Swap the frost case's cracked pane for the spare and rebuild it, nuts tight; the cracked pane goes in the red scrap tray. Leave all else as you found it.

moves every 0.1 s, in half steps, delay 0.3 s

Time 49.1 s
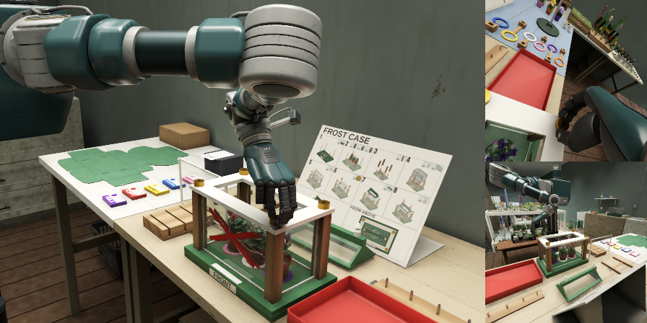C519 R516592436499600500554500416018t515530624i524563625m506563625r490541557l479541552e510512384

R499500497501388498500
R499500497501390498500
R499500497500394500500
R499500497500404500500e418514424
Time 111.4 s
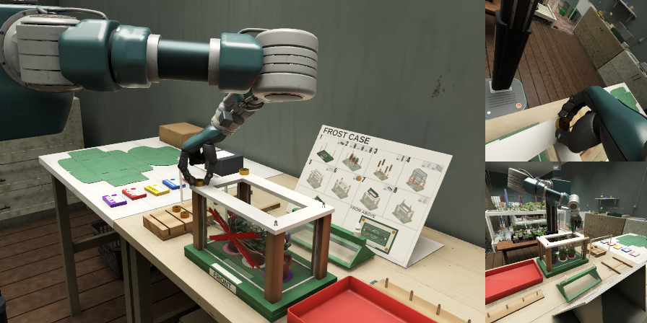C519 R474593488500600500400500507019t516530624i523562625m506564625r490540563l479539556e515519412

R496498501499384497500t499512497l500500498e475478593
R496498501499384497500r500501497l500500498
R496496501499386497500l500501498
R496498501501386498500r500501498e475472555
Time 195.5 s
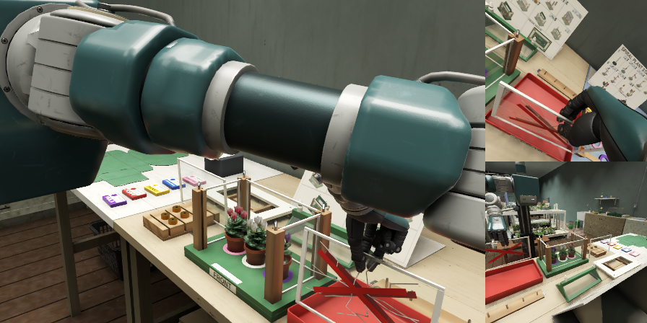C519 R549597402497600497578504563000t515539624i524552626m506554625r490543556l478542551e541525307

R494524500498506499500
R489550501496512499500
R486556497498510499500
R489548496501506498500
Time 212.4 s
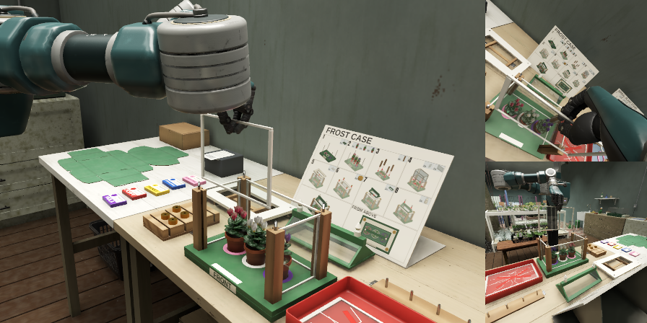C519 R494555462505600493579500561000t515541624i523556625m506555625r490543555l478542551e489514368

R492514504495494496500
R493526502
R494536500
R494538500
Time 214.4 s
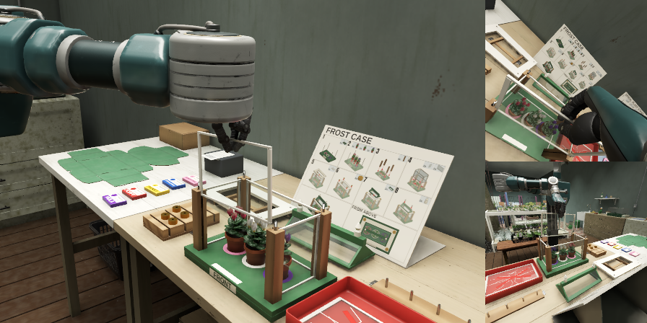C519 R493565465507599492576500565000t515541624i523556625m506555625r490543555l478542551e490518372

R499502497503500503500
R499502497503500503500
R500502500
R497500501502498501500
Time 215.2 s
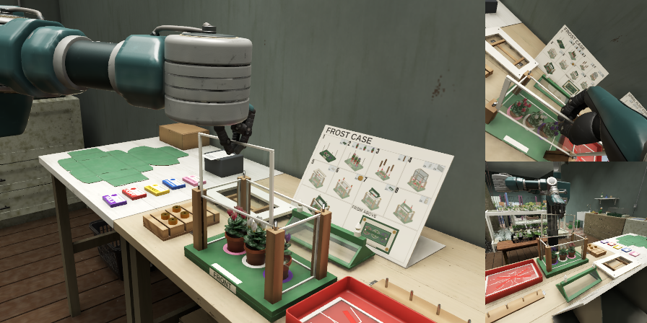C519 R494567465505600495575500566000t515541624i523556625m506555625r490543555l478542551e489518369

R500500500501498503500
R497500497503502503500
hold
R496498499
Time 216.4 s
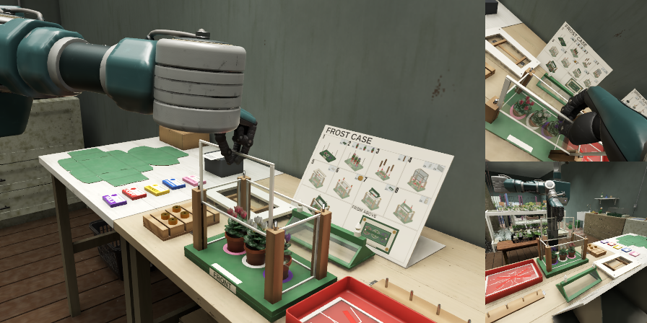C519 R494573463502600498576500565000t515541624i523556625m506555625r490543555l478542551e487520366

R496590501
R496584501
R496566501
R498544499
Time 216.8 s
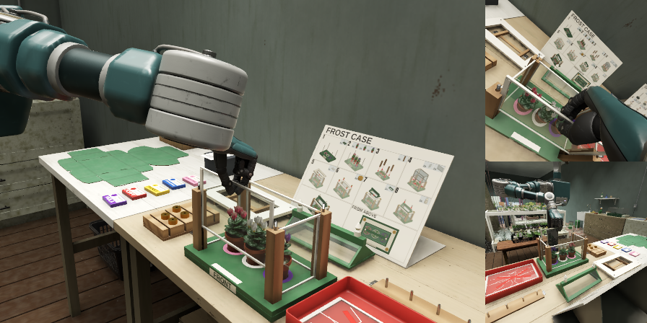C519 R494591462501600499576500565000t515541624i523556625m506555625r490543555l478542551e486524365

R496520499
R496504501
hold
hold
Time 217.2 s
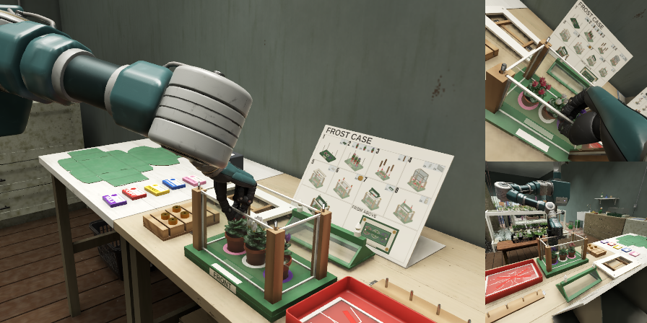C519 R494604462501600499576500565000t515541624i523556625m506555625r490543555l478542551e487529368

R498500499
hold
Rt500510496i499495498m499493496
Rt500503499i500498500m500498499
Rt500499500i500501500m500501500
R498498499t500499500m500502500
Rt500498500i500502500m500502500
R497496501t500498500i500503500m500502500
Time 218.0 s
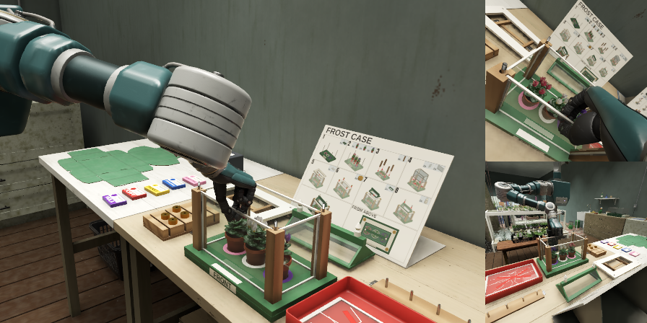C519 R494604462501600500576500565001t515540624i524556625m506556625r490543555l478542551e487530368

Rt500493500i500506500m500505500r500499501l500499501
Rt500488500i500511500m500510500r500499502
Rt500488500i500510500m500510500r500498506l501498505
Rt500491500i500506500r500499504l501499504
Rr500499507l501499506
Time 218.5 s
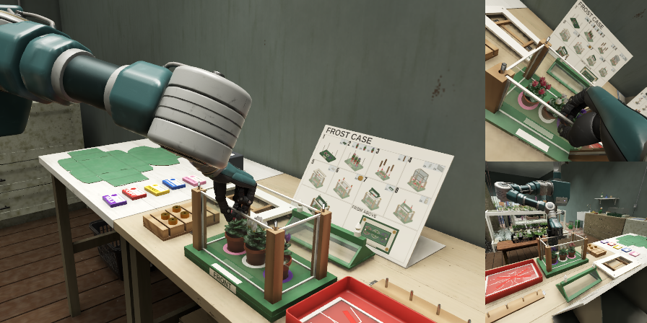C519 R494604462501600499576500565007t514537624i524560625m506559625r490543556l478542551e487529368

R496494501r500499505
R496468501m500501500r500499505l501499504
R497438503t501499500i500501500r500500502l500500502
R496420518m500501500r500500501l500500501
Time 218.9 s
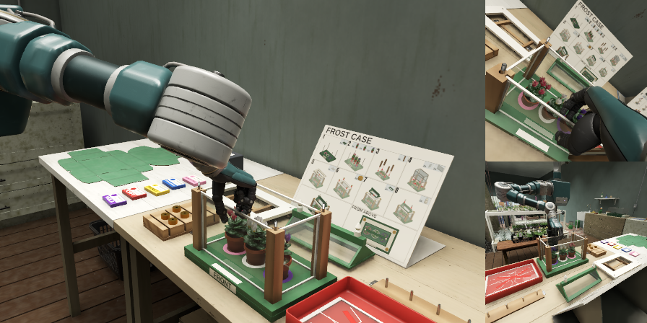C519 R494604462501600499576500565029t514525624i524569625m506569625r490541561l478540556e487529368

R496420539t501498500i500502500m500502500
R493450571
R492484601t500497500i500503500m500503500e541510598
R494498614e538512614
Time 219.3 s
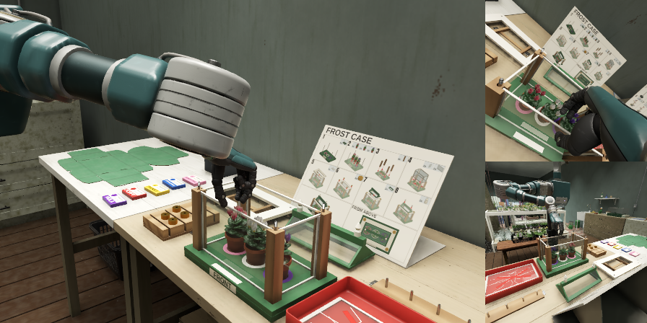C519 R494592464501600500576499565031t515524624i524570625m506570625r490540566l478539559e487526367

R494498614t500497500i500503500m500503500
R491498609502502501500t500497500
R489498608t500497500i500503500m500503500
R491498609t500497500
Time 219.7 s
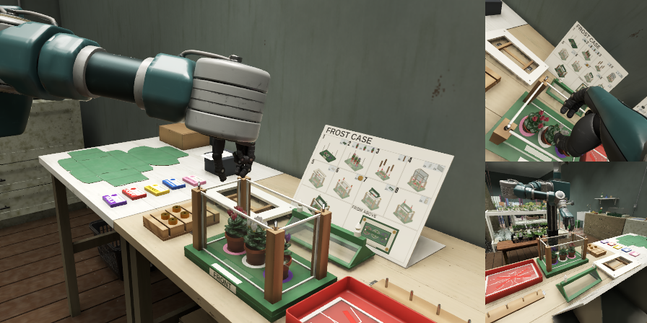C519 R493586483501600499576500565036t515522624i524572625m506572625r490540566l478539559e495527387

R493498609t500497500i500503500m500503500
R493498609t500497500
R492498611t500497500i500503500m500503500
R492498611t500497500i500503500
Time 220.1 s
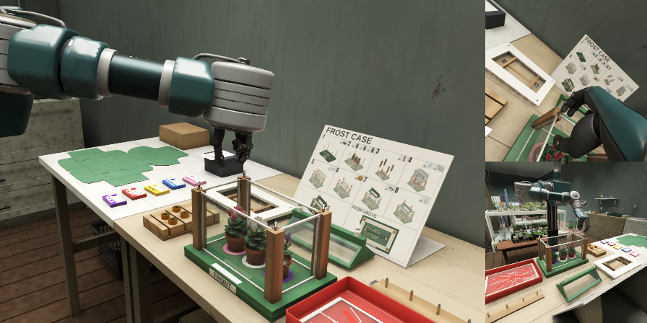C519 R492586507500600499576500564042t515518624i524575625m506576625r490540566l478539559e497530412

R491500609m500502500
R492504607t500497500i500503500m500503500
R492514605
R495542591t500497500i500502500m500503500
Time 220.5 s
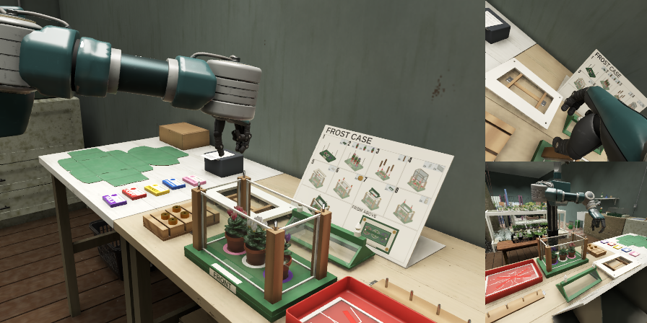C519 R491586529500600499576500564048t515516624i524578625m506578625r490540566l478539559e493531435

R496572570502502501500
R497594541m500501500
R499606516
R499612502
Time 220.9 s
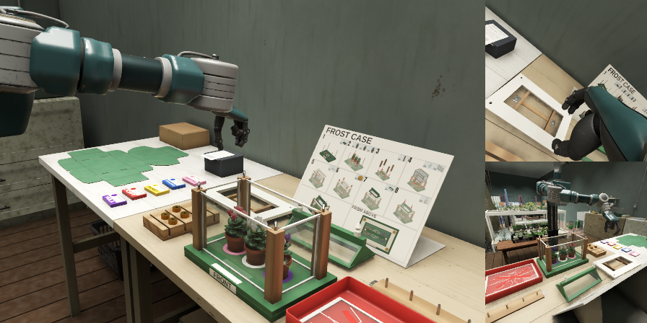C519 R490589552500600499576500564054t515513624i524581625m506581625r490540566l478539559e482532456

R499612496
R499598496
R499578497
R496544499
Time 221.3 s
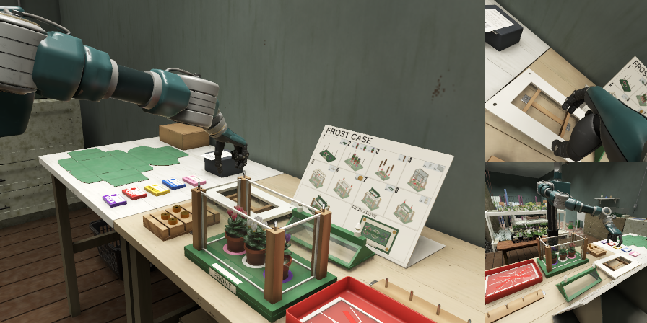C519 R490613561500600500577500564056t515511624i524582625m506582625r490540566l478539559e473543463

R497514497
hold
hold
hold
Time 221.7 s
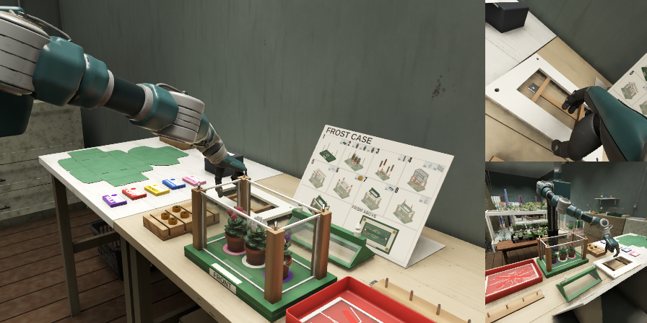C519 R490630560500600500577500564056t515511624i524582625m506582625r490540566l478539559e465551466

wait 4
R499498497
hold
hold
hold
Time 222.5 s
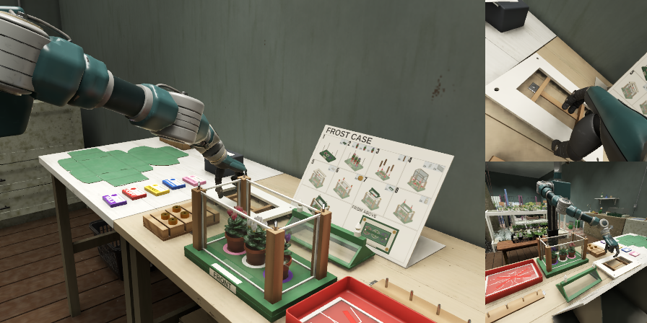C519 R490630560500600500577500564056t515511624i524582625m506582625r490540566l478539559e465551466

R496516499500502500500t500501500i500499500m500499500
R494534498500504500500t500503500i500498500m500497500
R492542499498506499500t501507500i500497500
R494538500498506499500t500502500
R494524500t500505500i500495500m500495500
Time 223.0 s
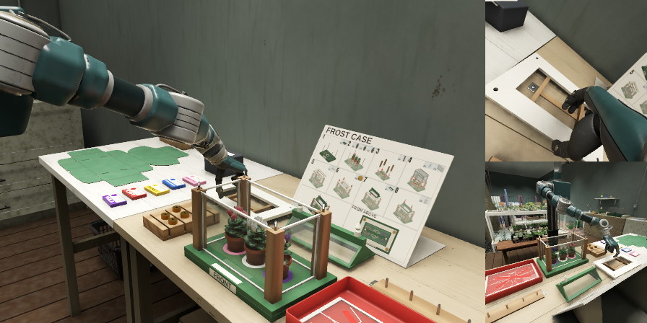C519 R490631560500600500577500563056t515511624i524582625m506582625r490540566l478539559e465551466

R496508499t500504500i500495500m500495500
R499500497i500495500m500495500
Rt500503500i500495500m500495500
R497500497t500503500i500496500m500495500
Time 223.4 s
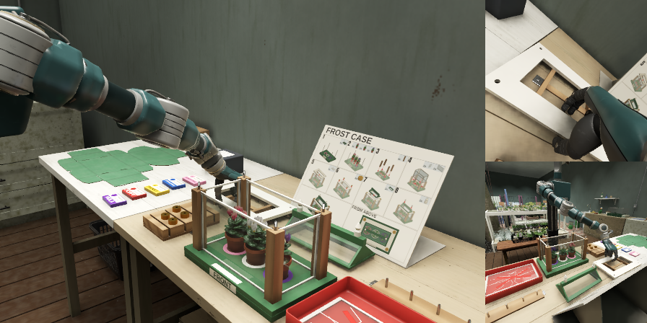C519 R490639560500600499580501561049t515515624i524579625m506580625r490540566l478539559e456555471

Rt500503500i500501500m500495500
Ri500499500m500498500
R497500497t501513498i499494499m500495498r500500498l501500498
Rt502523494i499488498m499490496r500500497
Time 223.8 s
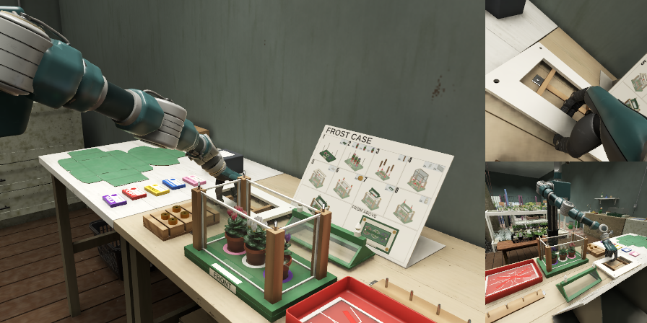C519 R490639561500600499580500560038t515519624i524573625m506573625r490540566l478539559e455555471

Rt502526492i499487497m499488495l501500497
Rt502527493i499486497m499486496r500500497
Rt502526493r500500497l501500498
Rl500500498
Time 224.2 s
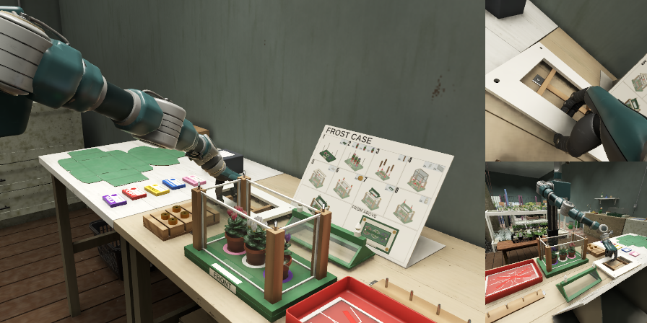C519 R490639561500600499580500561035t515522624i524571625m506571625r490540563l479539557e455555471

R496500494r500500497l500500498
hold
Rr500501497l500501498
hold
hold
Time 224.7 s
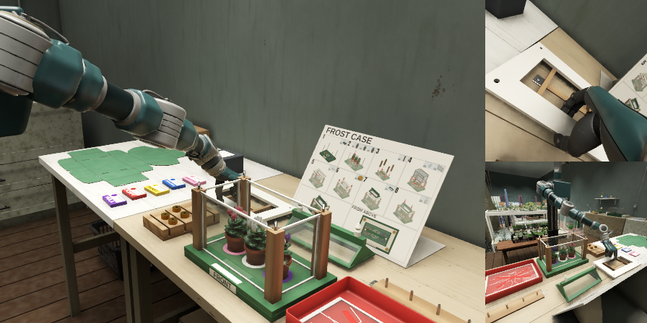C519 R490639560500600499580500561034t515522624i524571625m506571625r490540560l479539555e455555471

R499474497r500501498l500501498
R499446497
R501414498503500499500
R496396499m500487495r499501499l500501499e555460474
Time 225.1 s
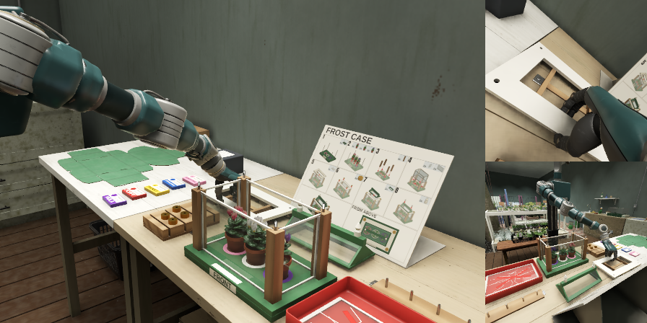C519 R489639560500600499580501561034t515522624i524571625m506571625r490541558l478540553e456555471

R496388499
R496388499
R498390499
R498390499
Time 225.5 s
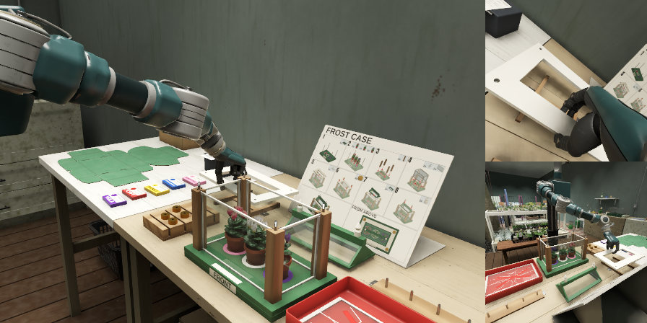C519 R490621560500600500580500560034t515522624i524571625m506571626r490542556l478542551e468548465

R497392495
R497396484
R499422451
R501452420
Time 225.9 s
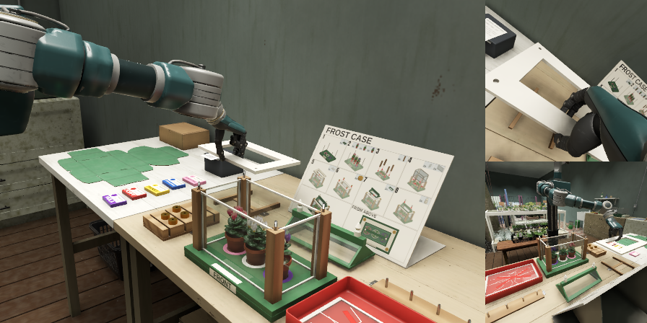C519 R490597560500600500580500560034t515522624i524571625m506571626r489542556l478542551e476537462

R504478400e553500412
R506494392503498499500
R505504392
R502502393
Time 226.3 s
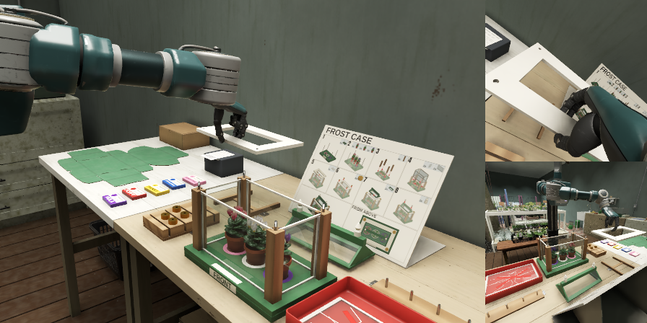C519 R490582548500600500580500560034t515522624i524571625m506571626r489542556l478542551e485528452

R502502393500498500500
R502504393
R502504393
R504502394501498498500
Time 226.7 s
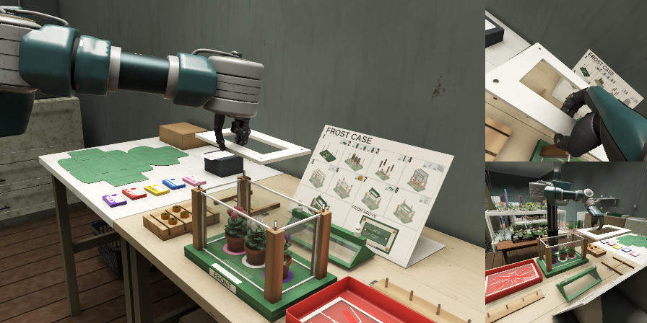C519 R492582524501600502579498561034t515522624i524571625m506571626r489542556l478542551e495529430

R504502394
R502502393
R502500393
R502500393501498498500
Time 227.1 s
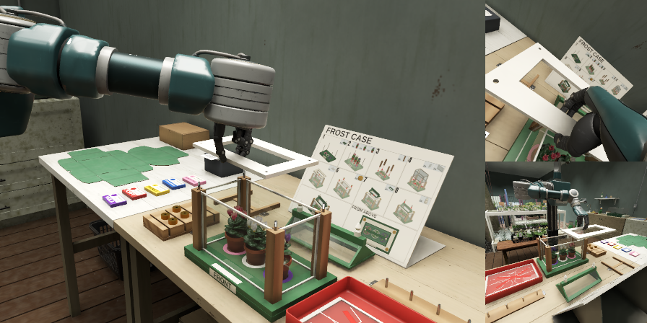C519 R493583501501600502578497562034t515522624i524571625m506571626r489542556l478542551e498528407

R503502398
R503506404
R502514425
R500522449
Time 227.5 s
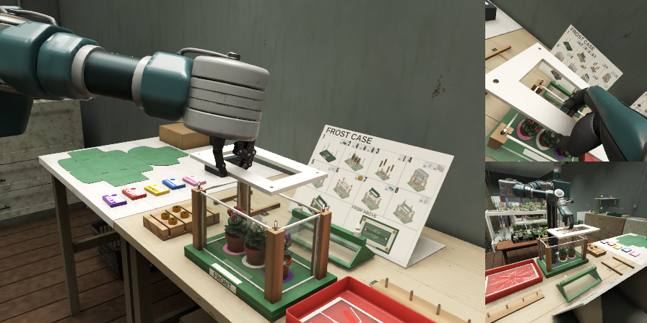C519 R494583477502600503577497563034t515522624i524571625m506571626r489542556l478542551e494526382

R499516477
hold
hold
hold
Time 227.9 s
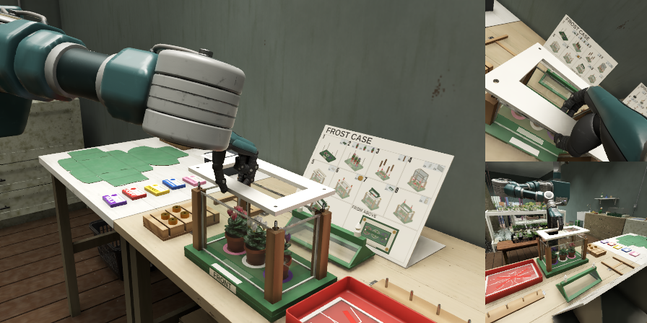C519 R495587462502600503578497563034t515522624i524571625m506571626r489542556l478542551e486524364

hold
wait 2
R497498503
R499498504
hold
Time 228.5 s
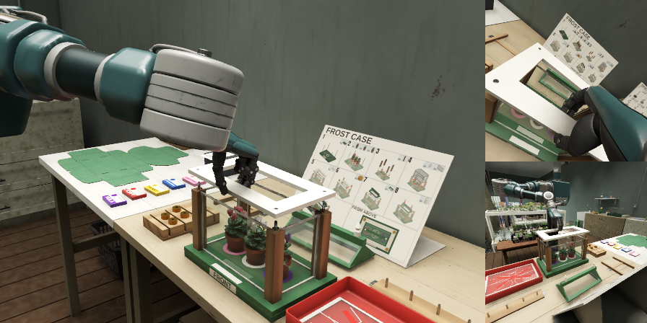C519 R495587462502600503577497563034t515522624i524571625m506571626r489542556l478542551e485524364

hold
R496498501
hold
R495502503
R497508503496500499500t504527492r500501500
R497510503
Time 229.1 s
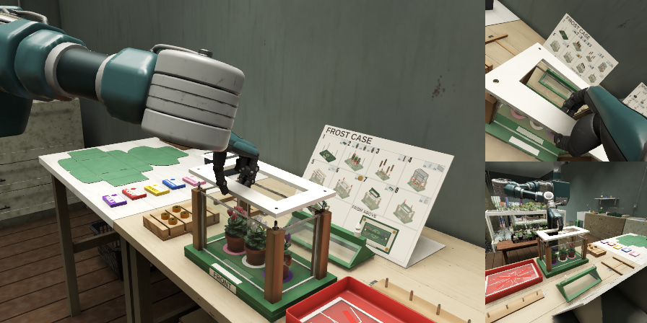C519 R495587462502600503577497563034t515522624i524571625m506571626r489542556l478542551e486524364

R497508503
R497506501
R498504499
R496502499
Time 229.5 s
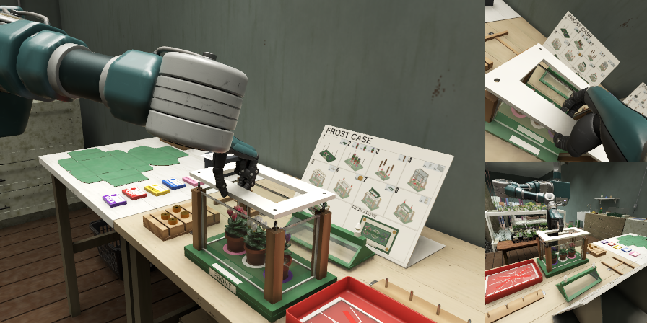C519 R495589463502600501577498563034t516522624i524571625m506571625r490543556l478542551e486525365

R496500501
Rt502526492i498486496
hold
hold
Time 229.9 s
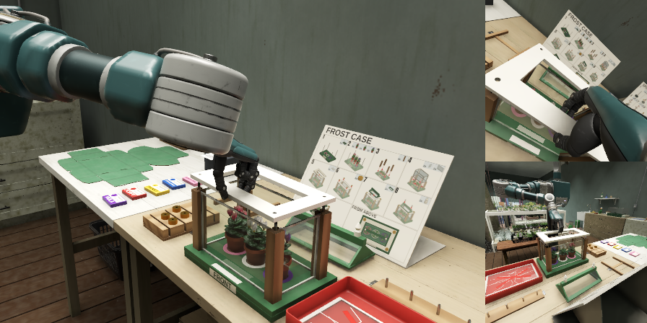C519 R495590463502600501577498563034t516522624i524571626m506571626r490543556l478542551e486525366

R498498499501496498500
R498500499499494497500
R498504499
R497508501
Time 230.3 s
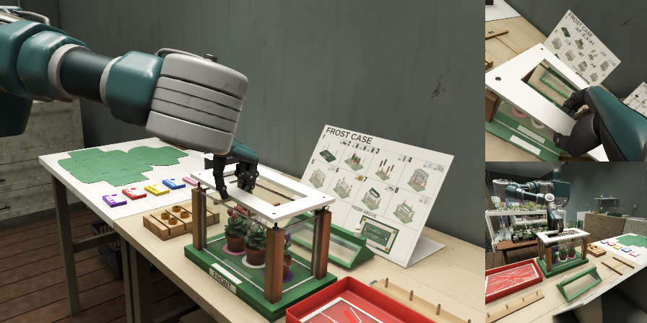C519 R495590463502600501577498563034t516522624i524571625m506571626r490543556l478542551e486525366

R497510501t501526493
R496508501
R496508499
R496508499
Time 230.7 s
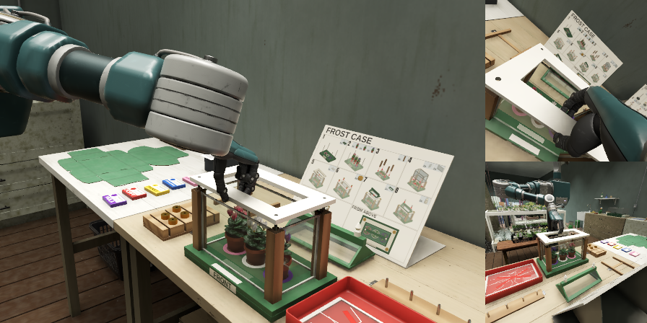C519 R495592463503600500576498565034t516522624i524571625m506571626r490543556l478542551e486525366

R497504501
hold
hold
hold
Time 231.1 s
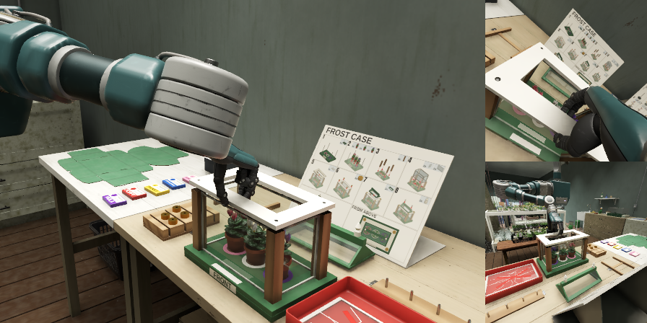C519 R495594463503600500576498565034t516522624i524571625m506571626r490543556l478542551e486526366

R496500501
R497502501498500499500
R497504503
R496502505
R496502499
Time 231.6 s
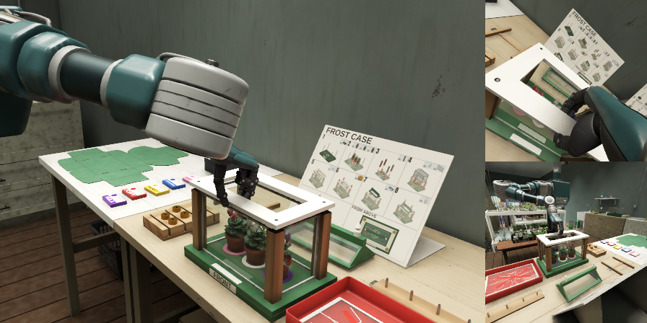C519 R495594463503600500576498565034t516522624i524571625m506571625r490543556l478542551e486526366

R497500495
hold
R499498502
R497500503
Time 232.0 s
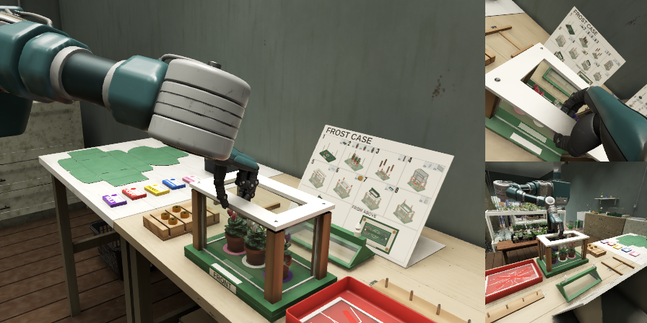C519 R495595463502600499576499565034t516522624i524571625m506571625r490543556l478542551e487527367

R493500502
hold
R497500501
R497504501
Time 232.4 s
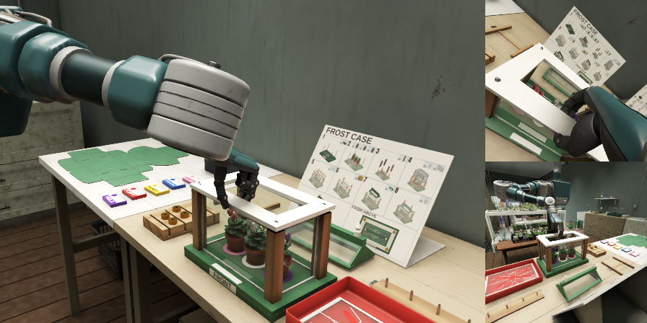C519 R495596463502600499576499565034t516522624i524571625m506571625r490543556l478542551e487527367

R497506501t501526492
hold
hold
hold
